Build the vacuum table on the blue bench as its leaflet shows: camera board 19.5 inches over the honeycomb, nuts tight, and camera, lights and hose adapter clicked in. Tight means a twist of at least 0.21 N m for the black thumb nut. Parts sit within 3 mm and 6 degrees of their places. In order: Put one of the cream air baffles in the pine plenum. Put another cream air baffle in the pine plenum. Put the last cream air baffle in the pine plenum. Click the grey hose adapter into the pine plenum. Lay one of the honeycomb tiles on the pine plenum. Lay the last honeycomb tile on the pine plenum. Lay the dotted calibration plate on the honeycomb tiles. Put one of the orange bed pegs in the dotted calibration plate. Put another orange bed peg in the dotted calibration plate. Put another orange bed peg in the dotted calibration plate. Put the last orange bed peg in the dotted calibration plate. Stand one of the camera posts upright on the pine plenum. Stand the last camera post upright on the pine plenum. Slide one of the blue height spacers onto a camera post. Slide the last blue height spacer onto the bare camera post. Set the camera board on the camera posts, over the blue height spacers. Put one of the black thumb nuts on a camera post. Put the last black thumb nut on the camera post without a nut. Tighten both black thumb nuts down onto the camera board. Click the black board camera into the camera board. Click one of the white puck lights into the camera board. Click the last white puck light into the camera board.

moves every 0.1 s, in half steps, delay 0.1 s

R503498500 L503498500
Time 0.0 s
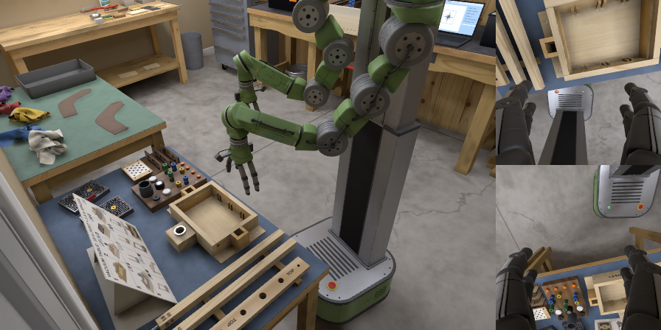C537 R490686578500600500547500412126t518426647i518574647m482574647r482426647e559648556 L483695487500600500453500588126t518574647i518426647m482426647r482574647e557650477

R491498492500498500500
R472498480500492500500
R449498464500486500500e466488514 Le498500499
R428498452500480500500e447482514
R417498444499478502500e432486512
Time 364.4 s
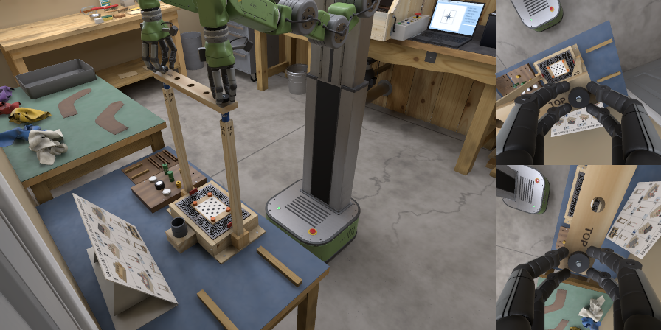C537 R424602523500600500450500414027t518479647i518521647m482521647r482479647e474562578 L477602461500600501528500404026t519522646i518479647m482480646r482521647e532566509

Lt500497500m500503500
L503498505
Lt500498500
Lt500499500
hold
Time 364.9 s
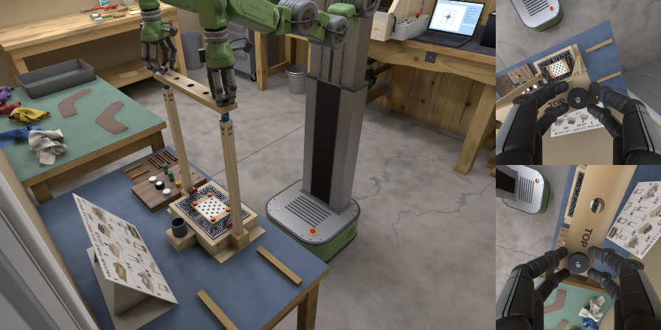C537 R424602523500600500449500414028t518478647i518522647m482521646r482478646e474562578 L477602461500600501528501404028t518522647i518478647m482478647r482522646e532566509

R502496504t500497500i500503500m500503500r500497500 L503496503t500501500i500499500m500499500r500501500
R502482504t500493500i500507500m500508500r500493500 L503482503
R503468505i500507500 L505466504
R506464505e494476495 L505464507
R506470505e495486493 L505470507
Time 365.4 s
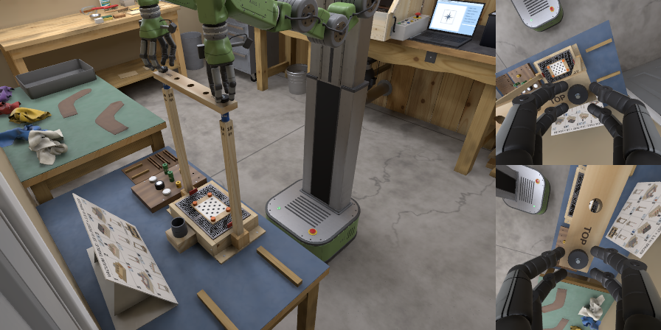C537 R423599523500600500449500414038t518473647i518527647m482527646r482473646e474559578 L476599460500600501528501404029t518523647i518477647m482477647r482522646e532562509

R505484504 L503482505
hold
R502500504
hold
hold
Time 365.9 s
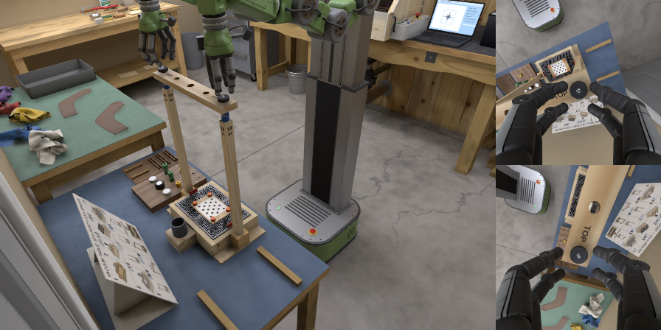C537 R424595523500600500449500414042t518471647i518529647m482529646r482471646e473557578 L476595461500600501528501404029t518523647i518477647m482477647r482523646e531558509

hold
R496502527500488500500 L529498490500498500500
R484506552500472500500 L555500473500496500500
R473512578500458500500 L581502457500492500500
R466518596500446500500 L601504445500490500500
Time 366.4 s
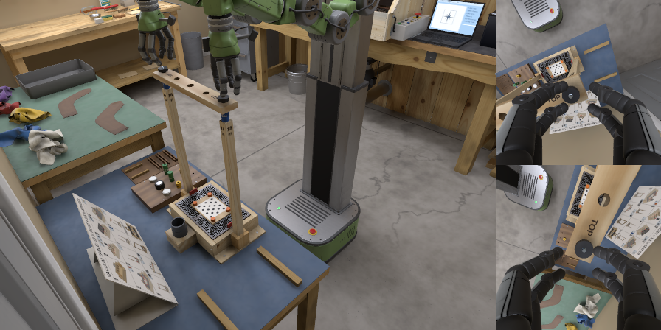C537 R421596528500600500458500409042t518471647i518529647m482529646r482471646e473559581 L482595457500600501529501404029t518523647i518477647m482477647r482523646e535559508

R473534601500440500500 L611504438500490500500
R489552594502442501500 L614504435498488499500
R519578566503452503500 L612504434498488499500
R545600536503464503500 L613504437500488500500
R561608513500474503500e552594524 L616508439500488500500e528502479
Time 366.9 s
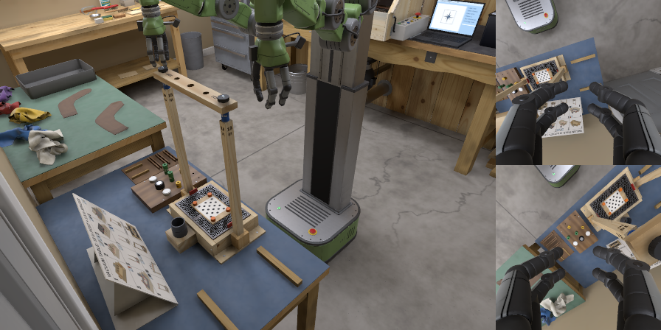C537 R417608551498600499508499400042t518471647i518529647m482529646r482471646e475575596 L510596439500600500539500408029t518523647i518477647m482477647r482523646e551561500

R568608501500480503500e530546514 L618516446498490499500e552518470
R571606498500484503500e531518509 L620526466498490499500e555536483
R571606498499486504500 L621538487500490500500
R571608501498484506500e553620520 L616550511500490500500e532526502
R568604501499484504500 L613556529498492499500
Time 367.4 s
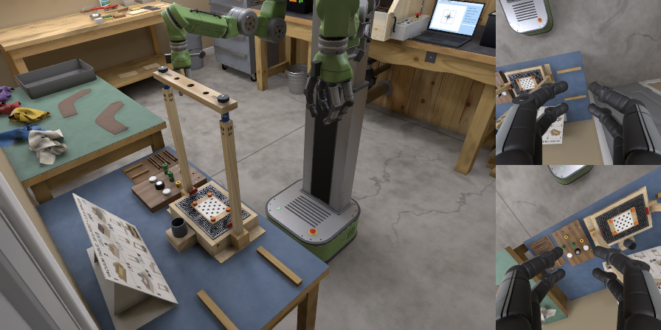C537 R435637551495600499527500404042t518471647i518529647m482529646r482471646e493593604 L543603427499600501548501412029t518523647i518477647m482477647r482523646e567567496

R568606501499484502500e524552509 L609560536498494499500e554576538
R568604498497484503500 L606560537501494498500
R568606498496484505500 L606564534501492498500
R568604498497486503500 L609564534501492498500
R568604498497486503500 L609564534501492498500
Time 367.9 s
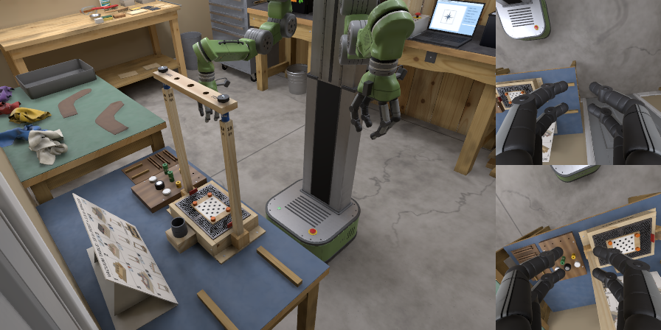C537 R453667550492600497541500409042t518471647i518529647m482529646r482471646e507615612 L573620435499600500555500416029t518523647i518477647m482477647r482523646e583585507

R568604498496484505500 L606562534501492498500
R567606500497484503500 L606562537501494498500
R567604500497484503500e517524514 L608562535501494498500e537546530
R567604500495484503500e512506510 L606562534501492498500e537540527
R565600499495486503500e512500510 L605560533501492498500e534536525
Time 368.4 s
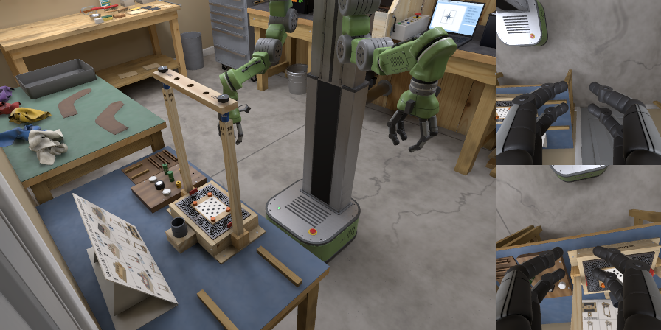C537 R472696549489599494554501416042t518471647i518529647m482529646r482471646e517626619 L603637443499600500560501420029t518523647i518477647m482477647r482523646e595600516

R560590499495488503500e509502505 L593554531498494499500e531534519
R550574499496488502500 L580546525498496499500
R536554500497492500500 L558532521500496497500
R523534500497494500500 L537520514
R512516502 L518508509
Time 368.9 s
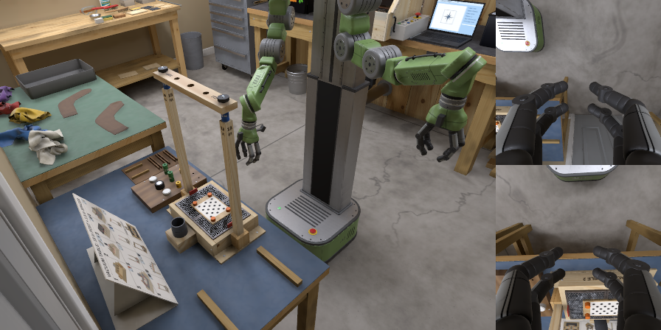C537 R486718548488599491563501423042t518471647i518529647m482529646r482471646e520627621 L627651450500600500564501424029t518523647i518477647m482477647r482523646e603609521

R503504503 L506500505
hold
L500498503
hold
hold
R499500502 L499498502
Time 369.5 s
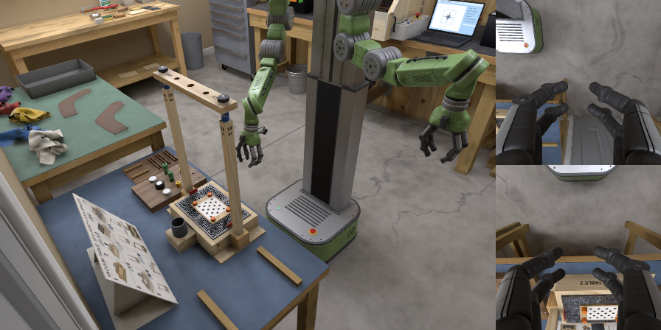C537 R488720548488599490565500424042t518471647i518529647m482529646r482471646e520628621 L629653451500600500565500424029t518523647i518477647m482477647r482523646e603610521

R497500500 L496496502
hold
hold
hold
B501499500
B506495500
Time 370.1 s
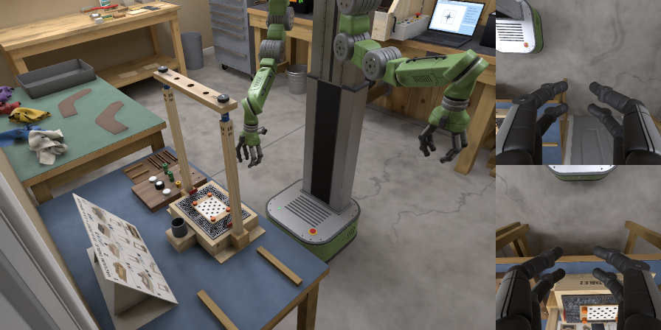C537 R487721548488599490565500424042t518471647i518529647m482529646r482471646e520628620 L629653451500600500565500424029t518523647i518477647m482477647r482523646e603610521

B513489500
B520482501
R492502501 B527476501
B534471501
B539466501
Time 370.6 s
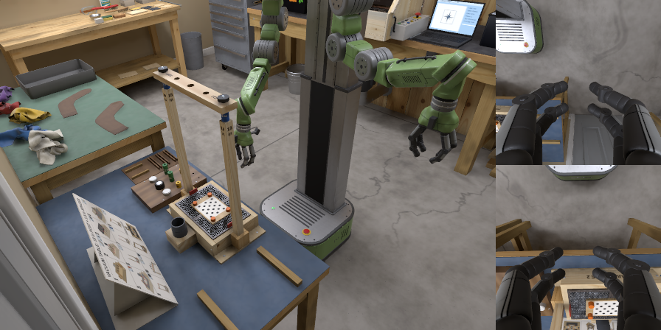C537 R477720548488599490565500424042t518471647i518529647m482529646r482471646e509628621 L619653451500600500565500424029t518523647i518477647m482477647r482523646e592610522

B543463501
B547460501
B549458501
B551456501
B551455501
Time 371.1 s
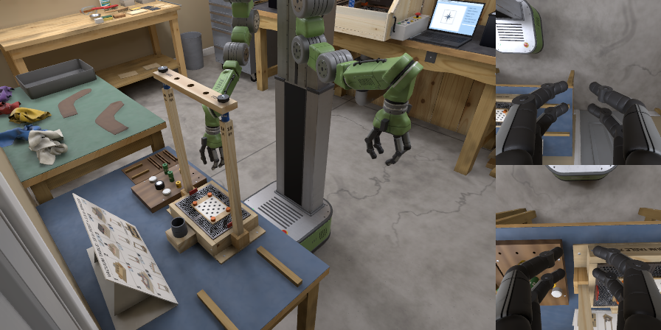C537 R445720548488599490565500424042t518471647i518529647m482529646r482471646e477628621 L587653452500600500565500424029t518523647i518477647m482477647r482523646e561610522

B551455501
B549457501
B547460501
B543463501
B538467501
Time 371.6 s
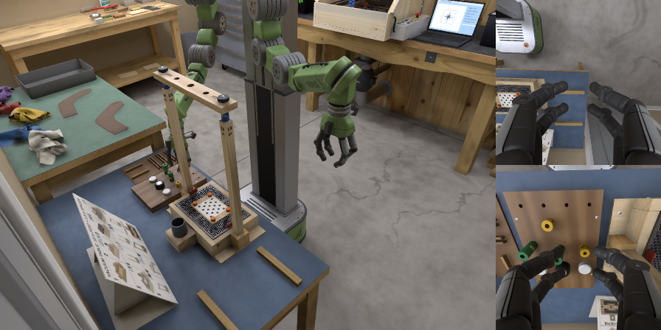C537 R408721548488599490565500424042t518471647i518529647m482529646r482471646e441628621 L550652452501600500565500424029t518523647i518477647m482477647r482523646e525610522

B533472501
B527477501
B520482500
B513488500
L506500502 B506495500
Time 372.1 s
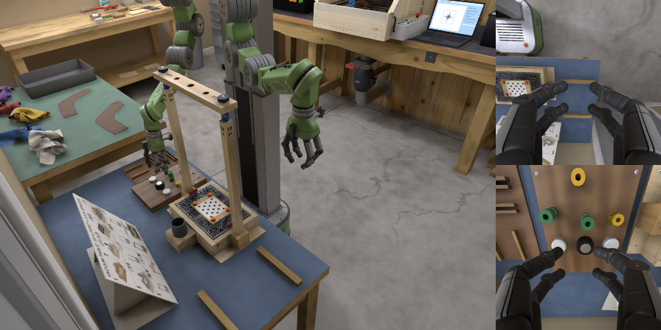C537 R386721547489599490566500425042t518471647i518529647m482529646r482471646e418628621 L528652452501600500566500425029t518523647i518477647m482477647r482523646e503610522

hold
hold
R509492489
R511494480501500498500
R513524474503502497500
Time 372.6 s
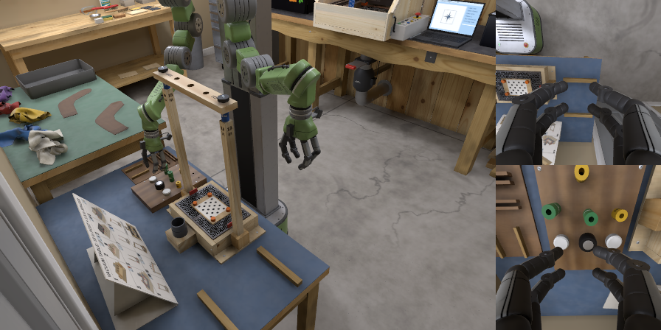C537 R386720546488599490566500425042t518471647i518529647m482529646r482471646e416628620 L528653452500600500566500425029t518523647i518477647m482477647r482523646e501610522

R514556476
R511556483
R507540495
R503520503
hold
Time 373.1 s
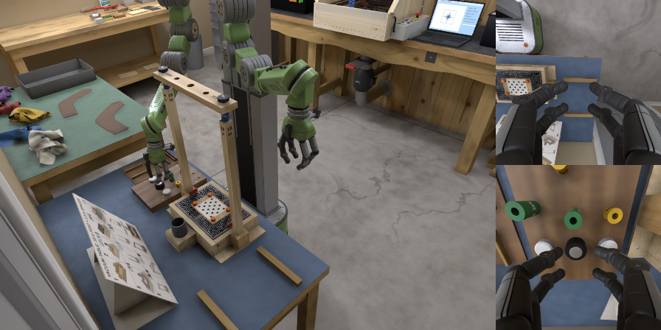C537 R388731541489599491565501424042t518471647i518529647m482529646r482471646e414630611 L527653452501600500566500424029t518523647i518477647m482477647r482523646e501610522

hold
hold
hold
hold
R499500502
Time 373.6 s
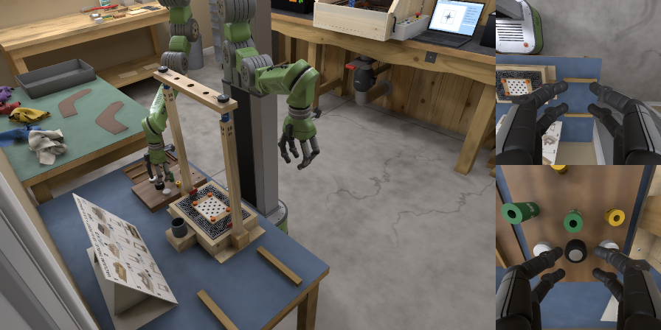C537 R388731541489599491565500424042t518471647i518529647m482529646r482471646e414631611 L527653452500600500566500425029t518523647i518477647m482477647r482523646e501610522

R499500502
hold
hold
hold
R496518505
R493536505
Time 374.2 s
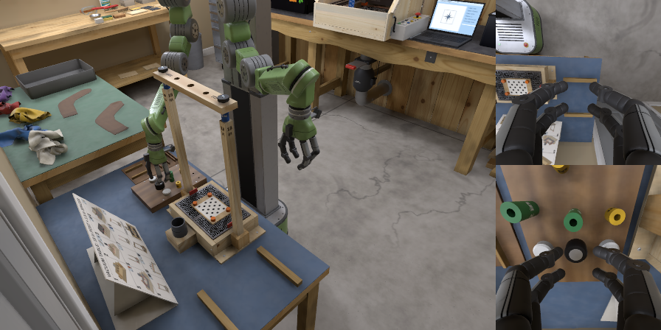C537 R388732541489599491565500424042t518471647i518529647m482529646r482471646e414631611 L527653452500600500566500425029t518523647i518477647m482477647r482523646e501610522

R493538505
R497532503
R500518503
hold
hold
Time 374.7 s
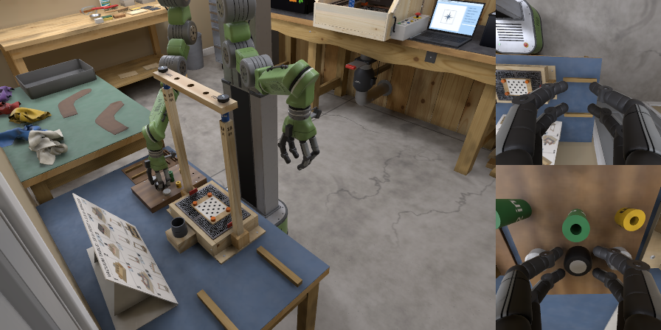C537 R387740541489599491565500424042t518471647i518529647m482529646r482471646e413633607 L527653452500600500566500425029t518523647i518477647m482477647r482523646e501610522

hold
hold
Rt500506500i500494500m500495500r500505500
Rt500511500i500489500m500490500r500511500
Rt500512500i500488500m500489500r500512500
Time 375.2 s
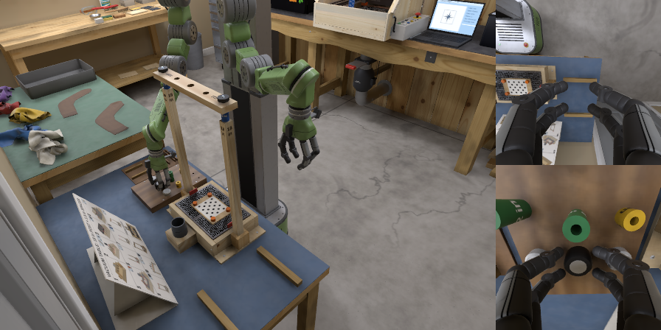C537 R387740542489599491565500424040t518472647i518528647m482529646r482472646e413633607 L527653452500600500566500425029t518523647i518477647m482477647r482523646e501610522

Rt500505500i500495500m500490500r500506500
Rt500499500i500500499m500499500r500501500
Rt500515494i500477491m500480492r500521491
Rt500529485i500460478m500463479r500539478
Ri500462479m500464480
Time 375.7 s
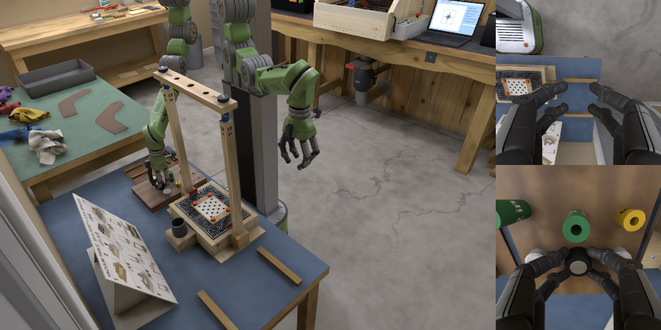C537 R387740542489599491565500424022t519481646i518519646m482519646r482481646e413633607 L527653452500600500566500425029t518523647i518477647m482477647r482523646e501610522

R500486503t499526487i500464480m500466482r500535481
R500466503t499524488m500467483
R499444502m500467482
R500426500t498527486i500460476m500463478r500538478
R496408492500498500500t498530483i500456472m500459474r500542474
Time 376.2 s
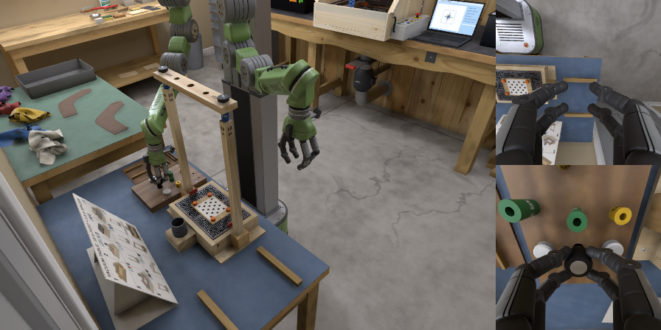C537 R387733542489599491565500424019t520483645i518518646m482518645r482483645e414631611 L527653452500600500566500425029t518523647i518477647m482477647r482523646e501610522

R489390481501494498500t498533480i500453467m500455470r500545469
R484380469501490498500m500456470
R480378464500488500500t498532481r500544470
R480378461500488500500i500453468m500456471
R480378461503488500500
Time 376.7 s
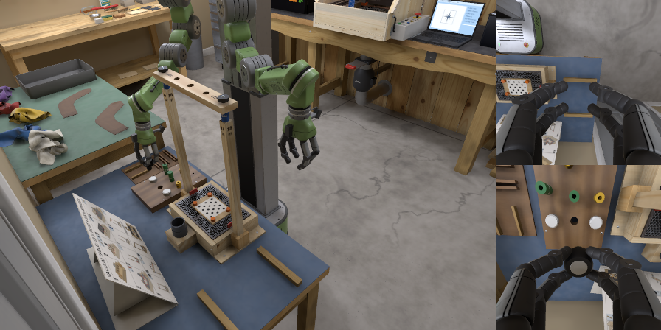C537 R384701534490599489571499429018t520484645i518518646m482518645r482484645e414622613 L527653452500600500566500425029t518523647i518477647m482477647r482523646e501610522

R480378461503488500500
R480376461500488500500
R480376461500488500500e481456457
R480376461501488498500e480458451
R480378461501486498500
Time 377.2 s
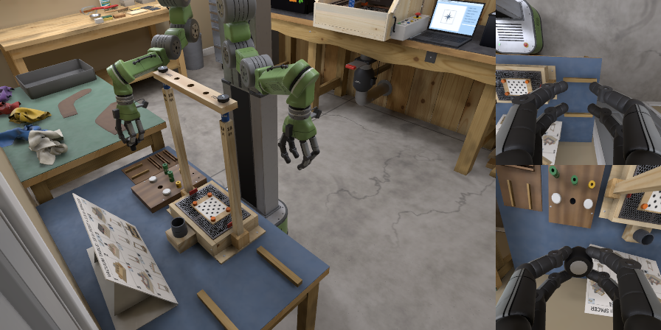C537 R378668523491599489578500438018t520484645i518518646m482518645r482484645e410611604 L527653452500600500566500425029t518523647i518477647m482477647r482523646e501610522

R480378461500486500500
R480378461500488500500t498529484i501456471m501459474r501541474e478442444
R479378462500488500500t498524489i501463479m501466482r501534482e474442440
R480378464500488500500t498522489i501464480m501468483r501532483
R480376464500488500500i501464480m501468483r501532483e475424442
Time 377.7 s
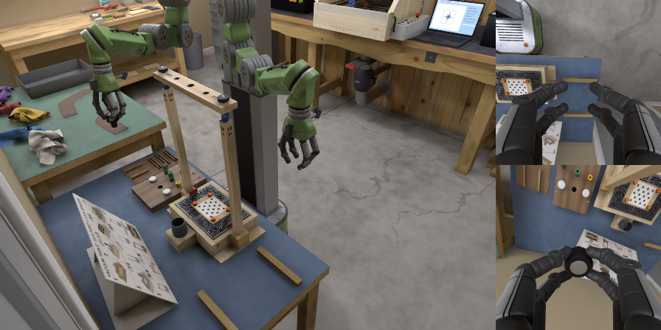C537 R373634511493599488585500448019t520484645i518518646m482518645r482483645e404596590 L527653452500600500566500425029t518523647i518477647m482477647r482523646e501610522

R480378464500488500500t498523489i501465481m501468483r501532483e475422442 Le501502498
R480378464500488500500i501464481m501468483r501532483
R487380462499488502500i501464480m501468483r501533483e477420443
R497380459499486502500i501464480m501468483r501532483
R530400460497482500500i501464481m501468483r501532483e504432454
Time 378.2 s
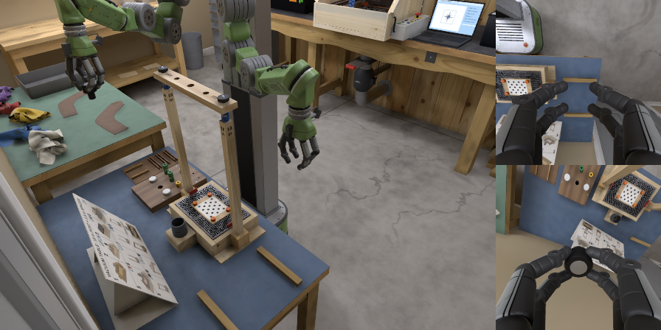C537 R368602500494599488591500458019t520484645i518518646m482518645r482483645e398574575 L527653452500600500566500425029t518523647i518477647m482477647r482523646e501610522

R577438465497476500500t498525488i501463479m501466481r501534481
R612472469497474500500t498528485i501459474m501462477r501538477
R625488475497474500500t498523489i502465481m502468483r502532483
R627496482499476502500i502465481m502468483r502532483
R627498489500476500500t498522489i502465481m502469483r502532483
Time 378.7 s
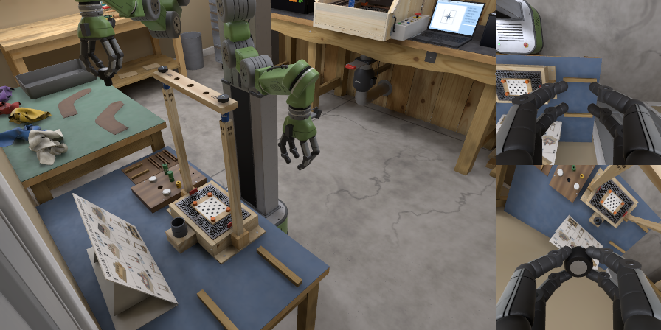C537 R393590490497599486598500480019t520484645i518518646m482518645r482483645e407563568 L527653452500600500566500425029t518523647i518477647m482477647r482523646e501610522

R625498495500474497500i502465481m502468483r502532483
R625498501498474499500t498524488i502463479m502466482r502534482e558506495
R625498508500476500500t498523489i502465481m502468483r502532483e559506496
R626498512500476500500i502465481m502468483r502532483
R618498516498476499500i502465481m502468483r502532483
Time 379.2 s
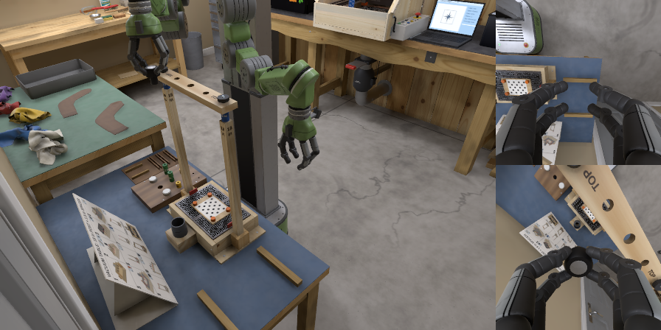C537 R428590489500599486600501503019t520484645i518518646m482518645r482483645e423563567 L527653452500600500566500424029t518523647i518477647m482477647r482523646e501610522

R603500519500478497500i502465481m502468484r502532484
R576504515501484498500i502465481m502468484r502532484
R545512511500490500500i502465481m502468484r502532484
R522514508i502465481m502468483r502532483
Rt498522489i502465481m502469483r502532483
